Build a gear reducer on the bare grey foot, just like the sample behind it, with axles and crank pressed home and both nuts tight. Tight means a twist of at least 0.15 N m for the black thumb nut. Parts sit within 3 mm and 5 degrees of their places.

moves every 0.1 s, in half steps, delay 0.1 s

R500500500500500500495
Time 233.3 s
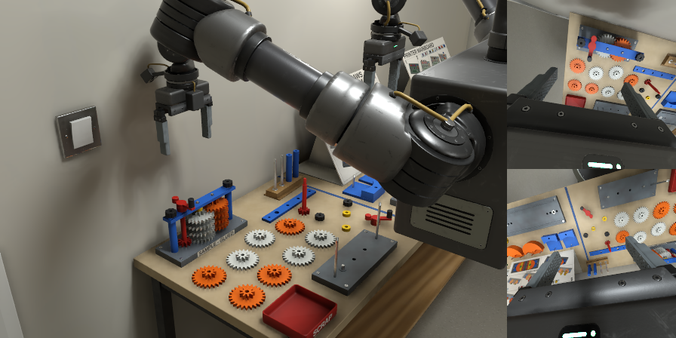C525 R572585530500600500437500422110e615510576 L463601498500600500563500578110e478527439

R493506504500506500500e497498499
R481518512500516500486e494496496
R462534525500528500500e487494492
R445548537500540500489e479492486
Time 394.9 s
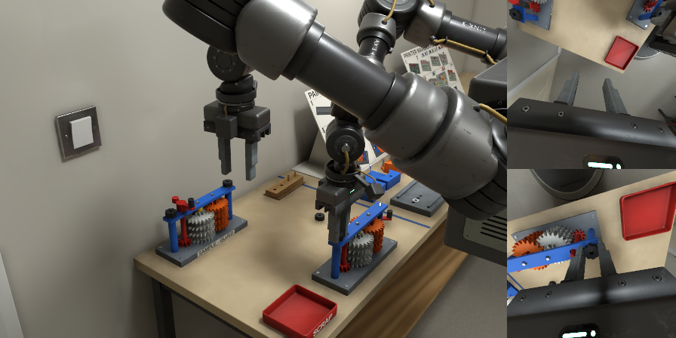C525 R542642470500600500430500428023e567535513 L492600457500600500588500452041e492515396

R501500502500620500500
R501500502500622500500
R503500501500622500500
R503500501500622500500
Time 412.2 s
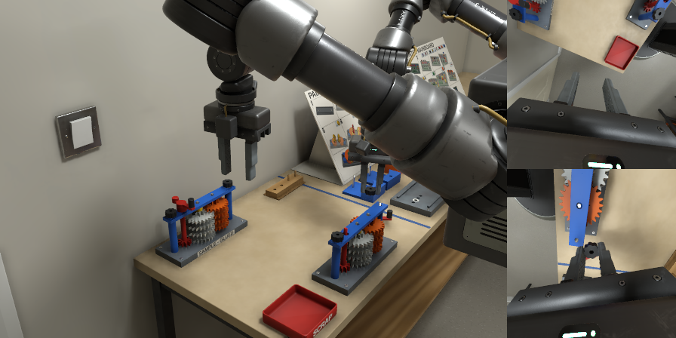C525 R567638511500600500403500522023e591525549 L492600457500600500588500452041e492515396

R518502484500426500500
R516502484500432500500
R512502486500444500500
R510502491500458500500
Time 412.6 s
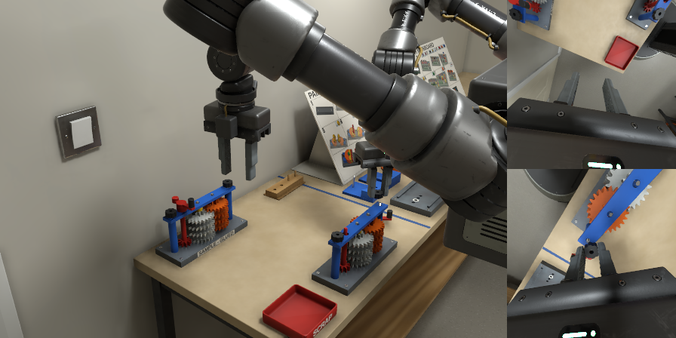C525 R571638508500600500404500472023e590524547 L492600457500600500588500452041e492515396

R507500496500476500500
hold
R500500500500498500500
R500500500
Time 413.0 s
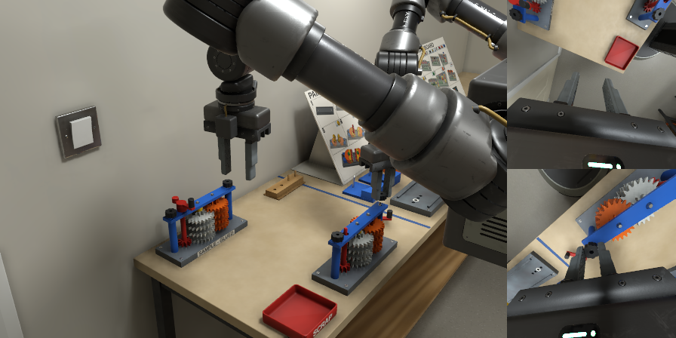C525 R572638507500600500412500453023e589524546 L492600457500600500588500452041e492515396

hold
hold
R500506500
R499512498
R499516498
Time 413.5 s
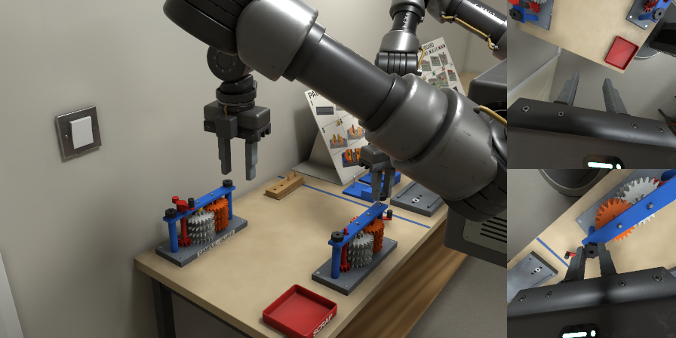C525 R572639507500600500412500453023e589524546 L492600457500600500588500452041e492515396

R500514500
hold
hold
hold
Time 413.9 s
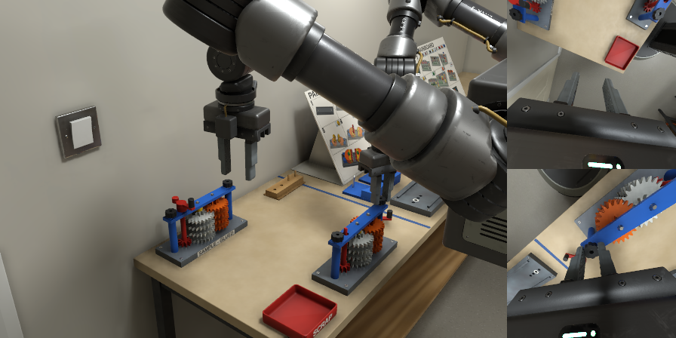C525 R572641507500600500412500453023e588527546 L492600457500600500588500452041e492515396

hold
R500502500500546500500e497500497
R500502500500592500500
R502502499500620500500e499498498
R502502499500622500500
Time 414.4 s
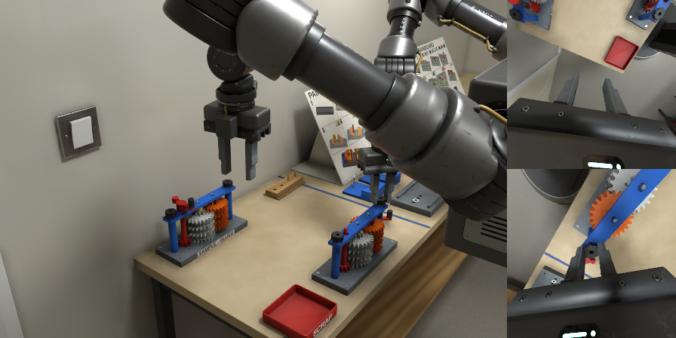C525 R572641507500600500400500490023e587527546 L492600457500600500588500452041e492515396

R502502499500624500500
R502502499500622500500e499504503
R502502499500624500500
R502502499500624500500e498500501
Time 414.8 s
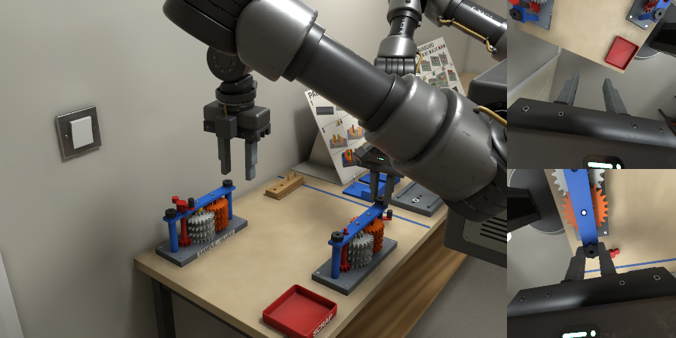C525 R572641507500600500427500568023e588527547 L492599457500600500588500452041e492515396

R502502499500622500500
R502502499500620500500
R502502499500624500500e501502502
R502502499500622500500
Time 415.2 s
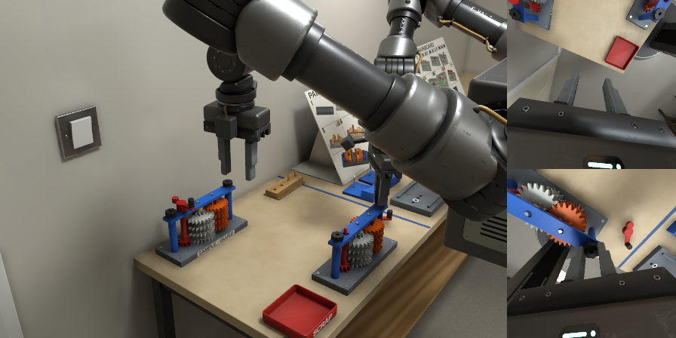C525 R572641507500600500502500600023e588527547 L492600457500600500588500452041e492515396

R502502499500624500500e499498498
R502502499500622500500
R502502499500622500500
R502502499500622500500e498502501
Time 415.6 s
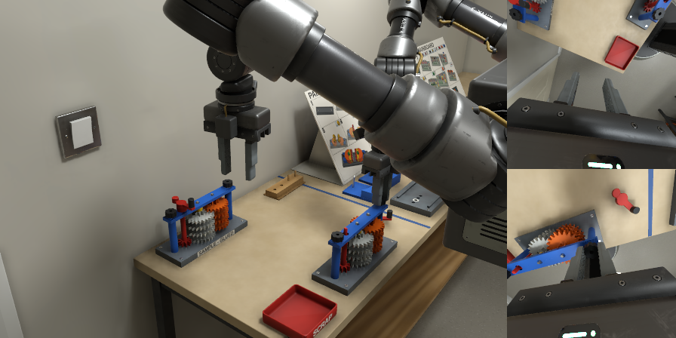C525 R572641507500600500576500565023e588527547 L492600457500600500588500452041e492515396

R502502499500622500500
R502502499500622500500e497500499
R502502499498624501500
R502502499498622501500e500500500
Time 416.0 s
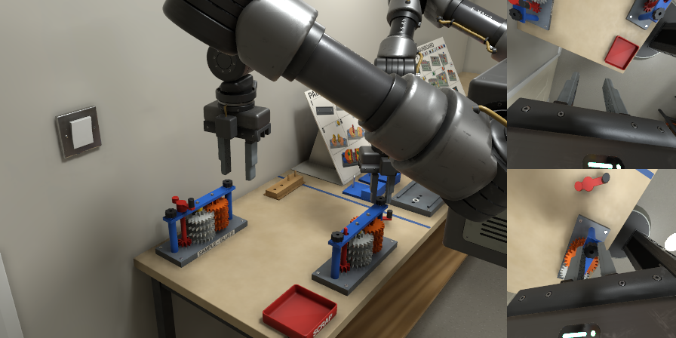C525 R572642507500600500599500486023e588528547 L492600457500600500588500452041e492515396

R502502499500622500500
R502502499500622500500
R502502499500622500500e499506503
R500502500500614500500
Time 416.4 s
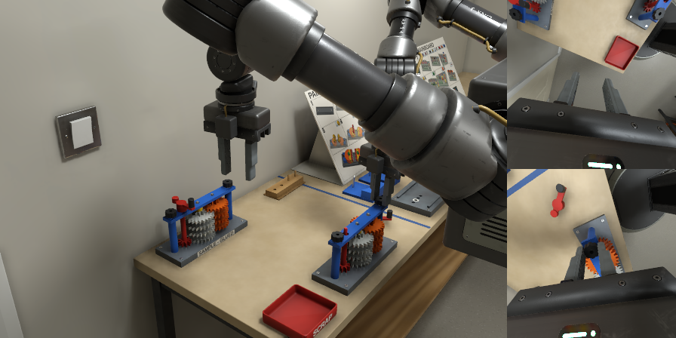C525 R572642507500600500555500417023e588528547 L492600457500600500588500452041e492515396

R500502500500576500500
R500502500500532500500
hold
hold
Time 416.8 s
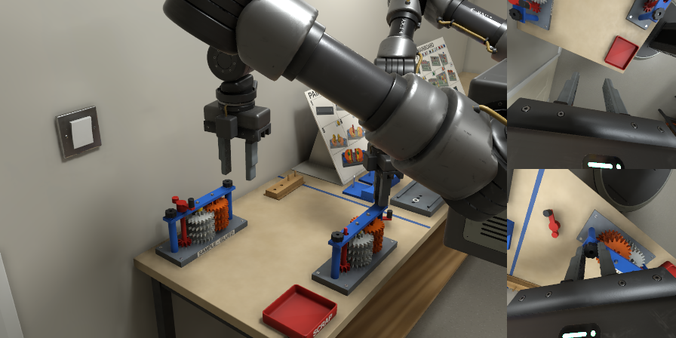C525 R572642507500600500514500401023e588528547 L492600457500600500588500452041e492515396

R500502500500500500514
R500502500500500500508
hold
R500500500
Re501494496
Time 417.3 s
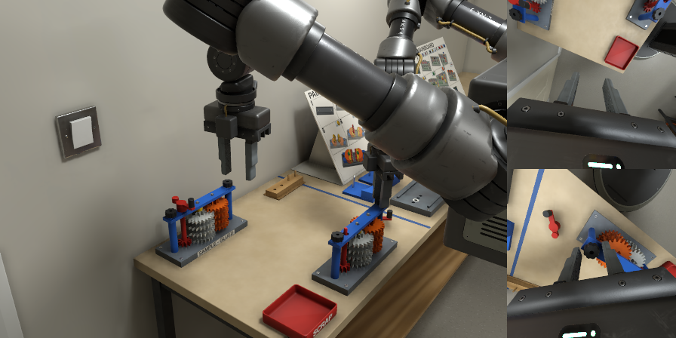C525 R572642507500600500514500401036e587529547 L492600457500600500588500452041e492515396

hold
R500500500500492500500
R500498500500452500500
R500500500500410500500e501498502
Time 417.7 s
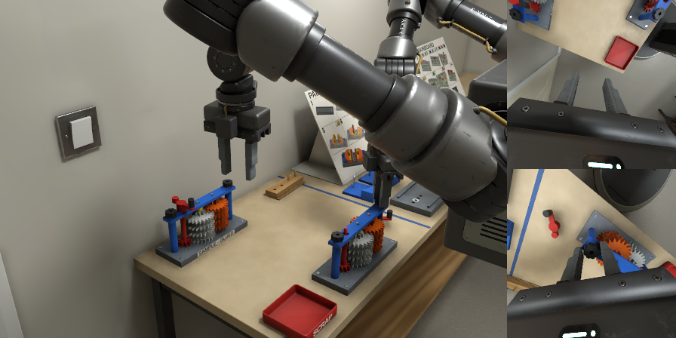C525 R572642507500600500516500401031e588528547 L492599457500600500588500452041e492515396

R502500499500386500500
R502500499500378500500e500498500
R500500500500378500500
R500500500500376500500e499496498
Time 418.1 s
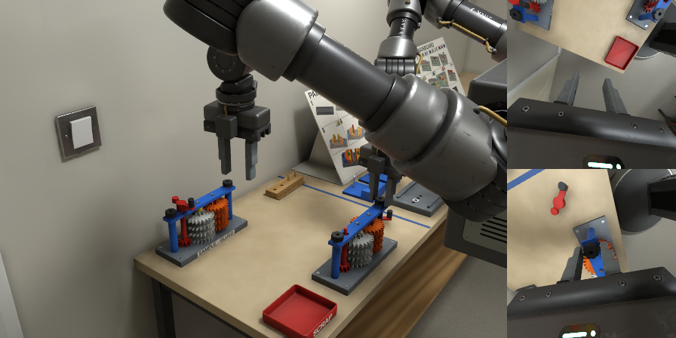C525 R572642507500600500576500435031e588528547 L492599457500600500588500452041e492515396

R500500500500378500500
R500500500500376500500
R500500500500378500500e500498500
R500500500500378500500
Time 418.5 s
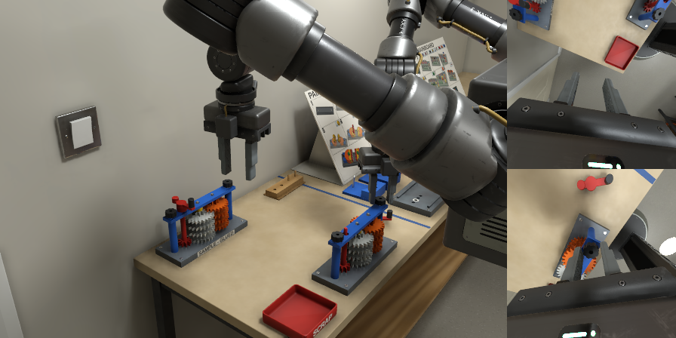C525 R572642507500600500599500514031e588528547 L492600457500600500588500452041e492515396

R500500500500378500500e499496498
R500500500500380500500
R500498500500378500500e501494497
R500500500500376500500
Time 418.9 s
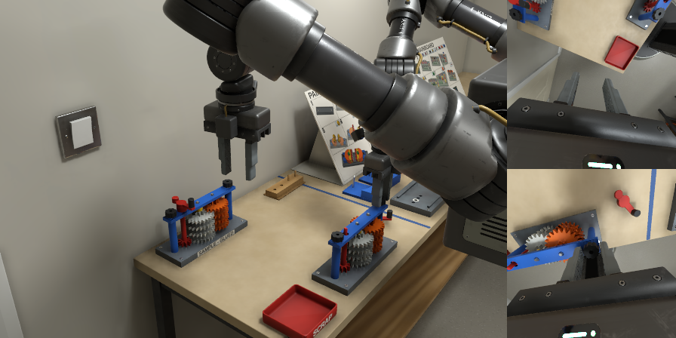C525 R572642507500600500556500583031e587528547 L492600457500600500588500452041e492515396

R502500499500378500500
R502500499500378500500e500498500
R500500500500378500500
R500500500500376500500e499496498
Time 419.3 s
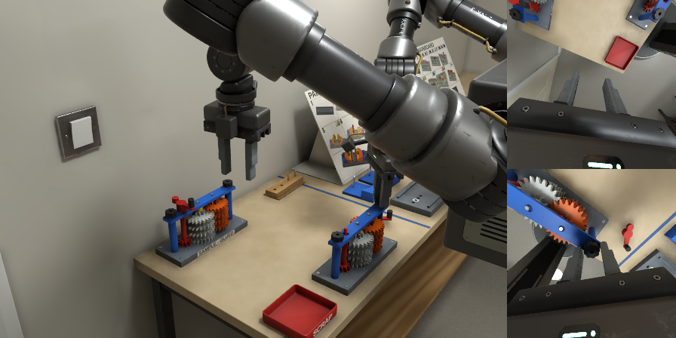C525 R572642507500600500475500597031e588528547 L492599457500600500588500452041e492515396

R500500500500376500500
R500500500500378500500e499496498
R500500500500378500500
R500500500500376500500e499496498
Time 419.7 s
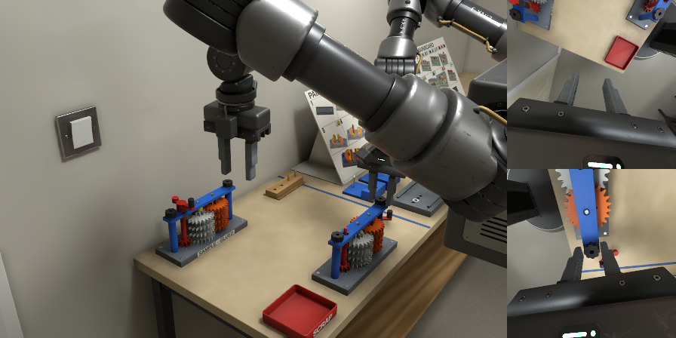C525 R572642507500600500411500545031e587527546 L492600457500600500588500452041e492515396

R500500500500378500500
R500500500500378500500
R500500500500378500500e499498498
R501500502500384500470
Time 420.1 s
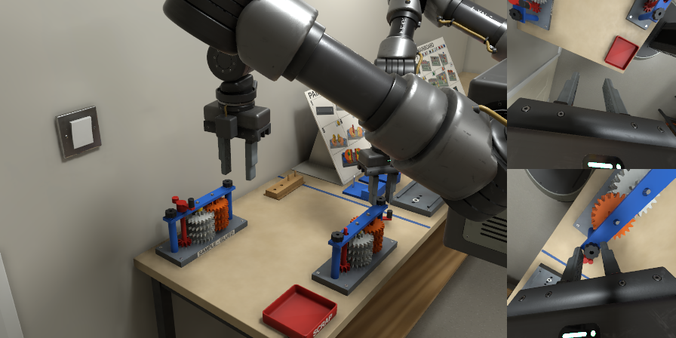C525 R572642507500600500407500463031e587527546 L492600457500600500588500452041e492515396

R500498500500424500500
R502500499500468500500
R500500500
R500500500500508500500
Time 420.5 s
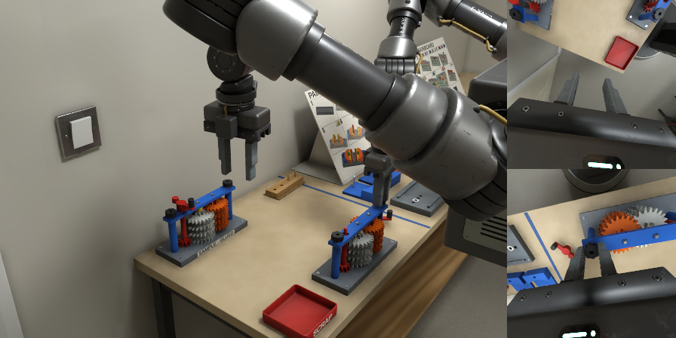C525 R572642507500600500440500420023e587527546 L492600457500600500588500452041e492515396

R500500500500548500500
R500500500500590500500e499498498
R502500499500616500500
R502500499500622500500
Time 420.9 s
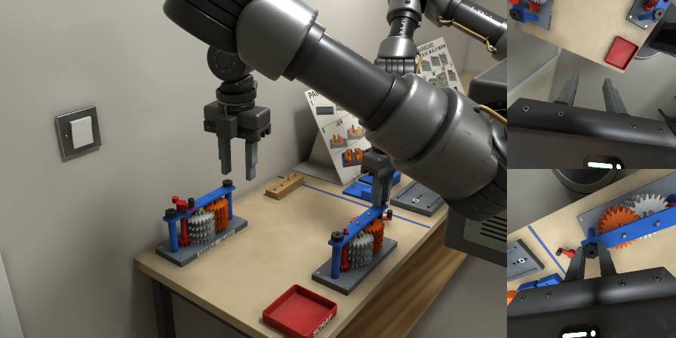C525 R572642507500600500419500441023e587527546 L492600457500600500588500452041e492515396

R502500499499622498500e501500502
R502500499500624500500
R502500499500622500500e500498500
R502500499500620500500
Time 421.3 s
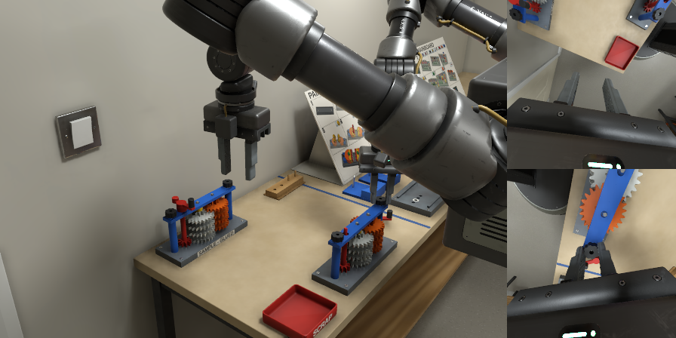C525 R572642507500600500402500522023e587527546 L492600457500600500588500452041e492515396

R502500499500622500500e501502502
R502500499498624501500
R502500499500622500500e501500502
R502500499500622500500
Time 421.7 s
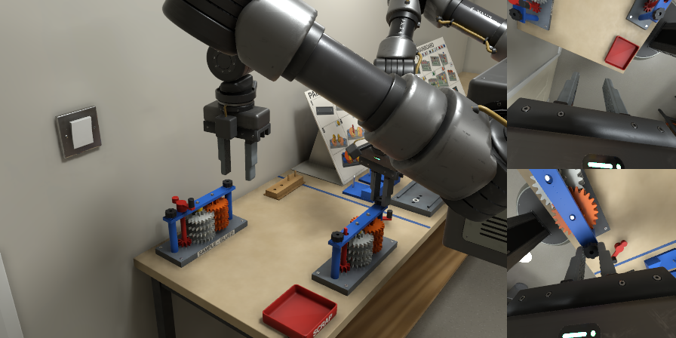C525 R572642507500600500451500587023e587528547 L492600457500600500588500452041e492515396

R502500499500624500500e500498500
R502500499500622500500
R502500499500622500500e500500500
R502500499498624501500
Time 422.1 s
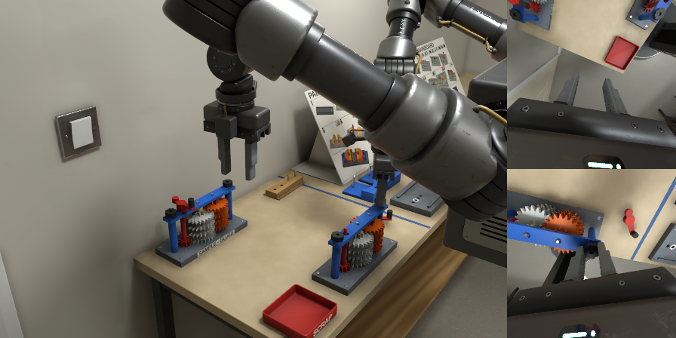C525 R572642507500600500533500594023e587528547 L492600457500600500588500452041e492515396

R502500499500624500500e500500500
R502500499500622500500
R502500499500622500500e500498500
R502500499500620500500
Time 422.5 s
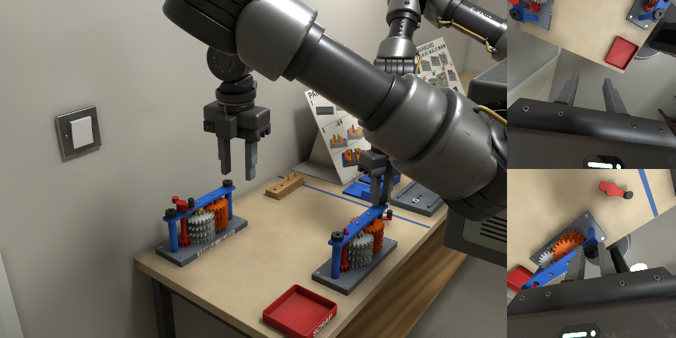C525 R572642507500600500593500537023e588528547 L492600457500600500588500452041e492515396

R502500499500622500500e500498500
R502500499500622500500
R502500499500624500500
R502500499500622500500e500500500
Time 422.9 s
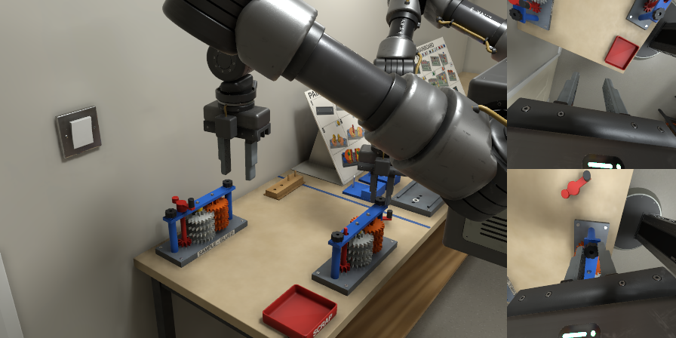C525 R572642507500600500590500456023e587528547 L492600457500600500588500452041e492515396

R502500499500622500500
R502500499500614500500
R500500500500576500500
R500500500500532500500
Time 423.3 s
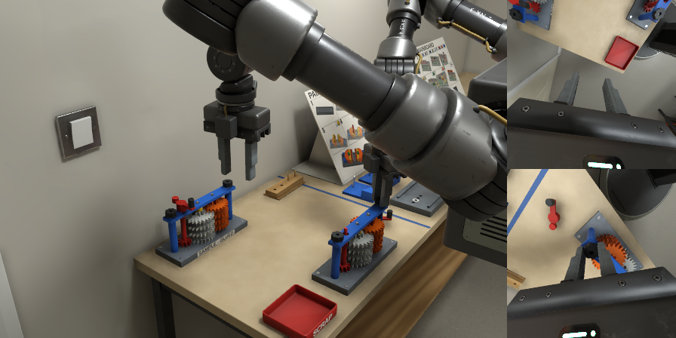C525 R572642507500600500527500404023e588529548 L492600457500600500588500452041e492515396

hold
hold
R500500500500500500514
R500500500500500500508
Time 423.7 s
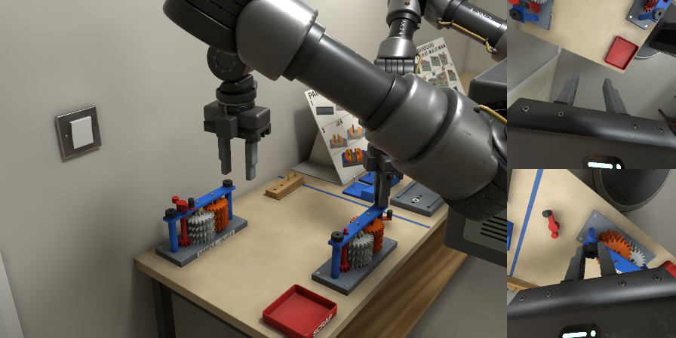C525 R572642507500600500514500401023e588529548 L492600457500600500588500452041e492515396

hold
hold
hold
hold
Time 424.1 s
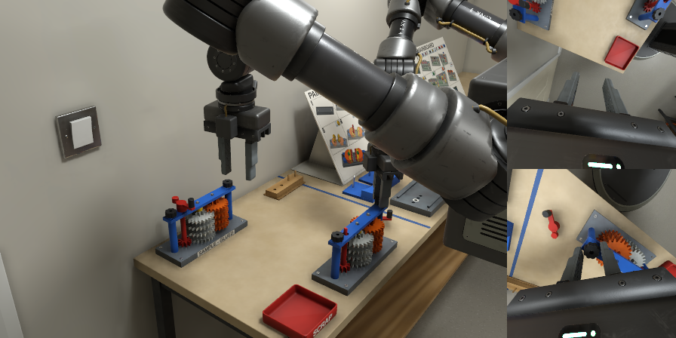C525 R572642507500600500514500401031e588529548 L492600457500600500588500452041e492515396

R502500499500492500500e498494494
R502500499500452500500e498494494
R500500500500410500500
R500498500500384500500
R500500500500378500500e499500498
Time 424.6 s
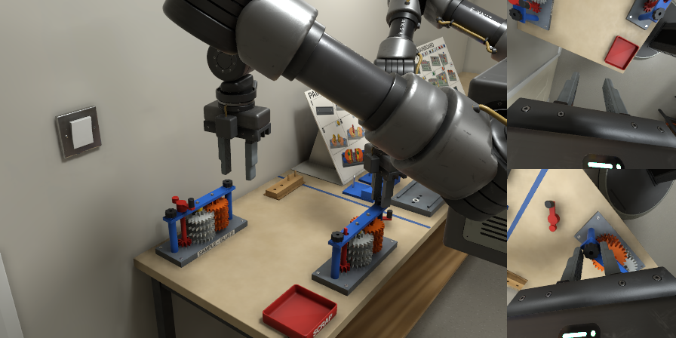C525 R572642507500600500542500409031e587528547 L492600457500600500588500452041e492515396

R500500500501378502500
R500500500501380502500e499496496
R500498500500376500500
R500500500500376500500
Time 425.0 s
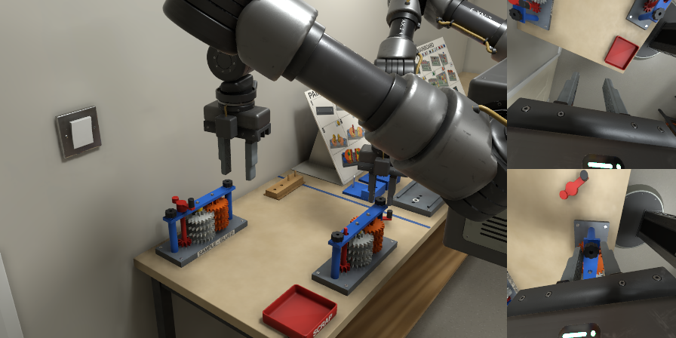C525 R572642507500600500596500471031e588528547 L492600457500600500588500452041e492515396

R500500500500376500500e501498497
R501500502500378500500
R500500500500380500500
R500498500500378500500e499498498
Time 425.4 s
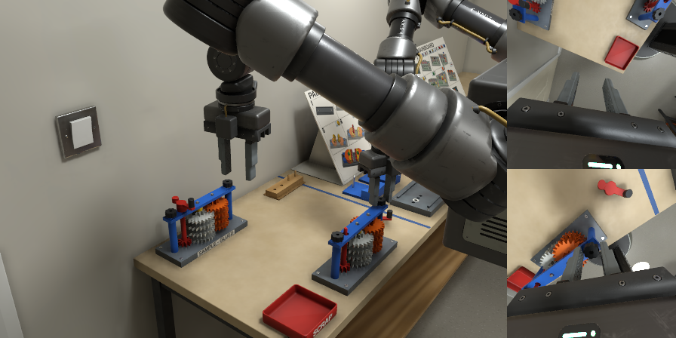C525 R572642507500600500585500553031e588528547 L492600457500600500588500452041e492515396

R502500499500378500500
R500500500500378500500e499494496
R500500500500378500500
R500498500500378500500
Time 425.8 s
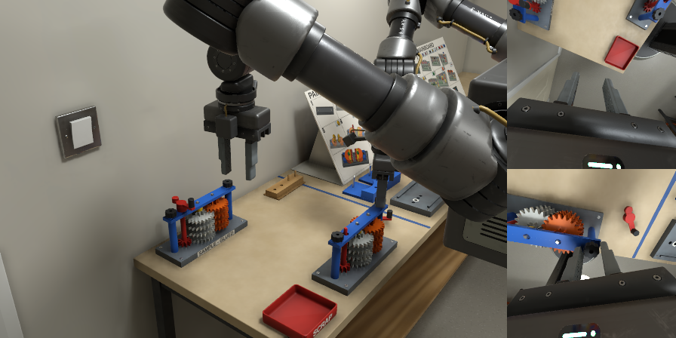C525 R572642507500600500517500599031e587528547 L492600457500600500588500452041e492515396

R502500499500378500500e500498500
R502500499498378501500
R500500500500378500500e499496498
R500500500500378500500
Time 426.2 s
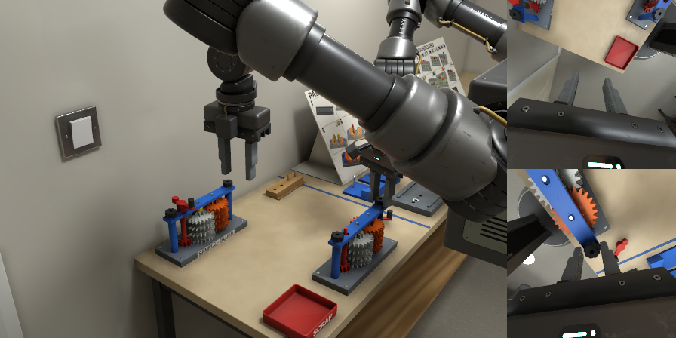C525 R572642507500600500437500578031e587528547 L492600457500600500588500452041e492515396

R500500500500376500500e499494496
R500500500500378500500
R500500500500380500500
R500500500500380500500e504520520
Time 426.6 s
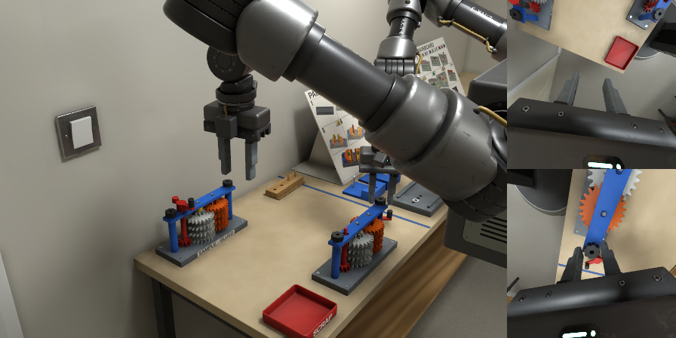C525 R572642507500600500400500504031e587527546 L492599457500600500588500452041e492515396

R500500500500378500500
R501500502500386500470
R501500502500424500500
R500500500500468500500
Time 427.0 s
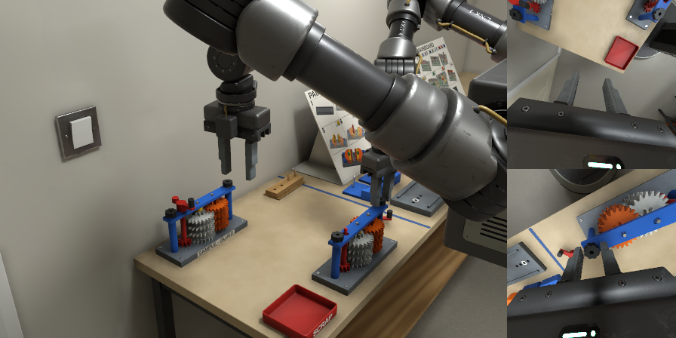C525 R572642507500600500429500430031e588530549 L492600457500600500588500452041e492515396

hold
R502500499
hold
R502500499500508500500
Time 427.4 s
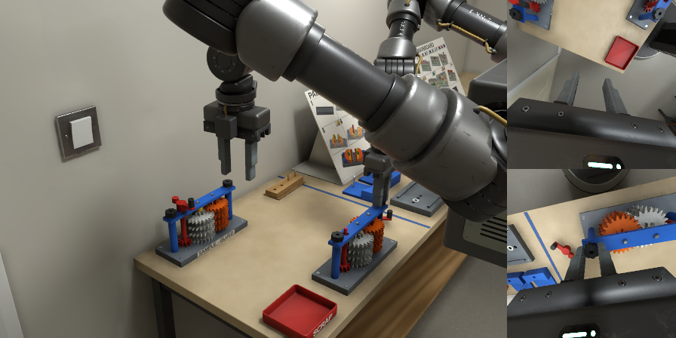C525 R572642507500600500440500420023e588530549 L492600457500600500588500452041e492515396

R502500499500546500500e499496496
R502500499500590500500
R502500499500616500500
R502500499500622500500e500500500
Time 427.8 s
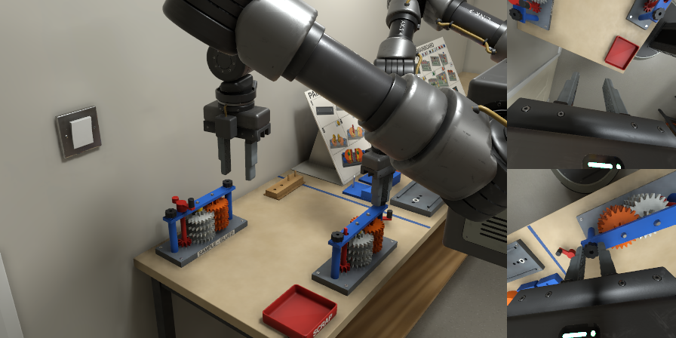C525 R572642507500600500419500442023e588530549 L492600457500600500588500452041e492515396

R502500499500622500500
R502500499500622500500
R502500499500622500500e501500502
R502500499500622500500
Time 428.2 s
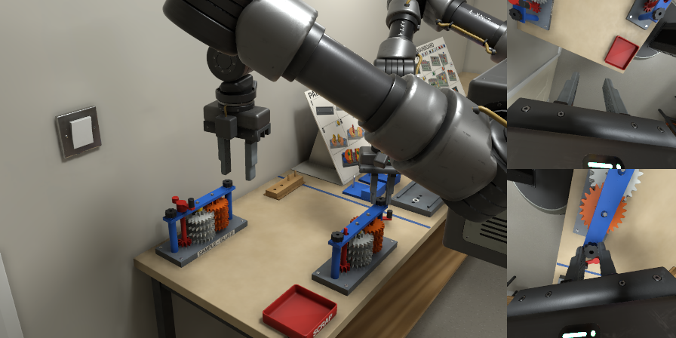C525 R572642507500600500402500522023e588530549 L492600457500600500588500452041e492515396

R502500499500624500500
R502500499498622501500e503498503
R502500499498622501500
R502500499500622500500
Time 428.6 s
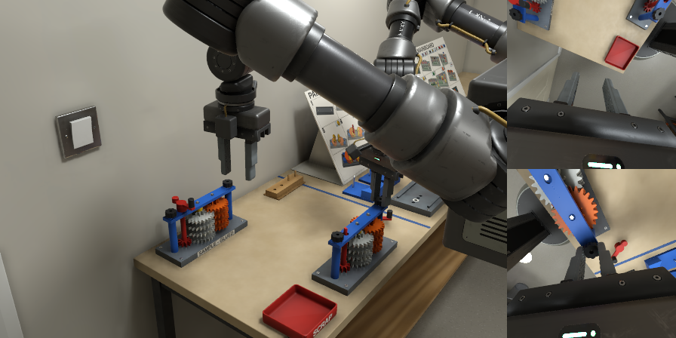C525 R572642507500600500452500588023e588530549 L492600457500600500588500452041e492515396

R502500499500622500500
R502500499500622500500e501500502
R502500499500622500500
R502500499500620500500
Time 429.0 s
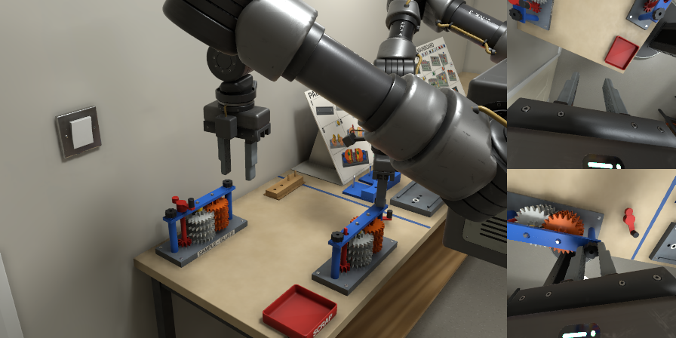C525 R572642507500600500534500594023e588531549 L492600457500600500588500452041e492515396

R502500499500622500500e501500502
R502500499500622500500
R502500499500622500500e500498500
R502500499500622500500
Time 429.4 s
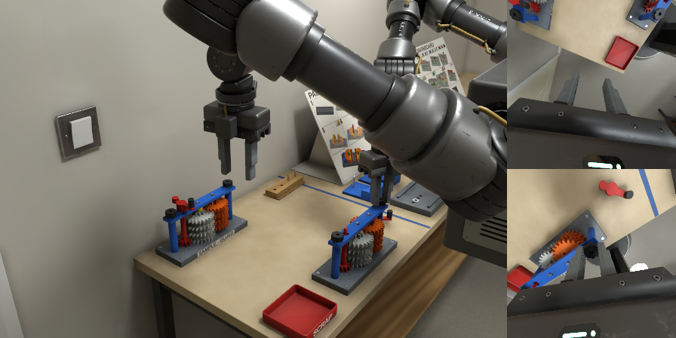C525 R572642507500600500593500537023e588531549 L492600457500600500588500452041e492515396

R502500499500622500500
R502500499500622500500e500500500
R502500499500622500500
R502500499500622500500
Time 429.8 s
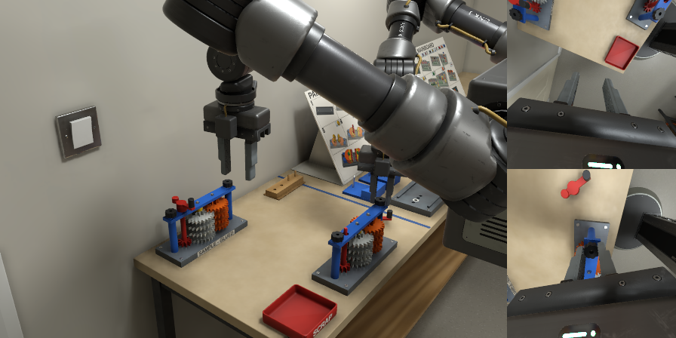C525 R572642507500600500589500455023e588531550 L492600457500600500588500452041e492515396

R502500499500622500500e500500500
R502500499500614500500
R502500499500576500500
hold
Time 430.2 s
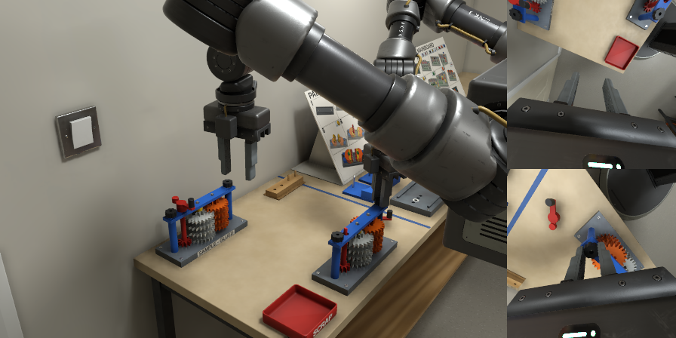C525 R572642507500600500527500404023e588531550 L492600457500600500588500452041e492515396

hold
R502500499500500500500
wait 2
R502500499500500500514
R502500499500500500508
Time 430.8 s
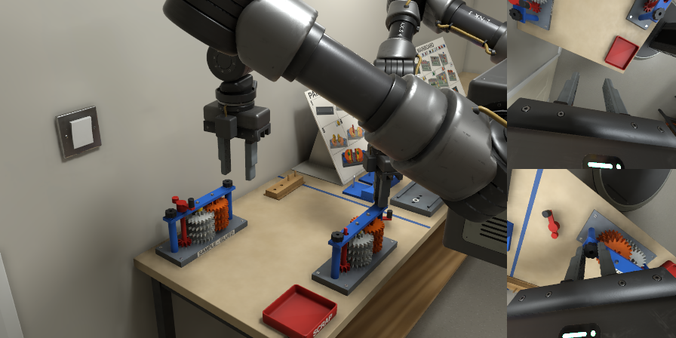C525 R572642507500600500513500401023e588532550 L492600457500600500588500452041e492515396

hold
R502500499500498500500
hold
hold
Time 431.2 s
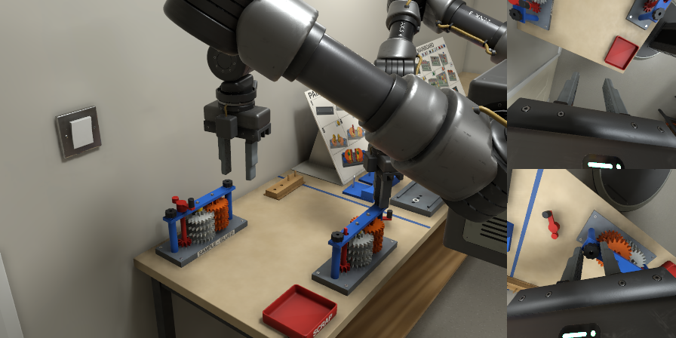C525 R572642507500600500513500401031e588532550 L492599457500600500588500452041e492515396

R500500500500474500500
R500500500500430500500e499496498
R500500500500394500500
R500498500500378500500
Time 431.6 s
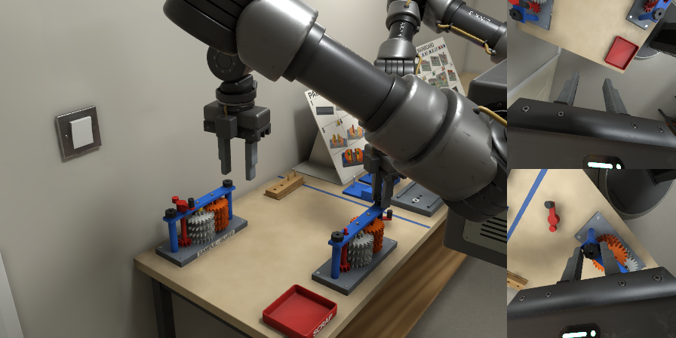C525 R572642507500600500542500409031e588532550 L492600457500600500588500452041e492515396

R500500500500380500500e500498500
R500500500500378500500
R500500500500376500500
R500500500500378500500e500496500
